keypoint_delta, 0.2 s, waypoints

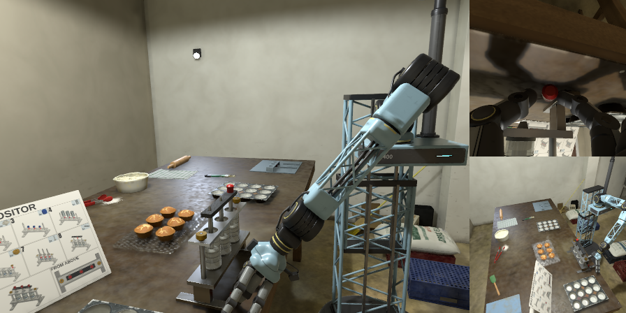R -10 539 762, -64 77 6, -10 -1 -99, 29, tips 0 -28 176, 30 125 157, 0 24 177, -30 124 157. Base. Camera 566, -1 20 98, 100 3 0

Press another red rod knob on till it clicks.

R499502501502499505501500496t500500500i500499500m500505502r500500500 B500500500
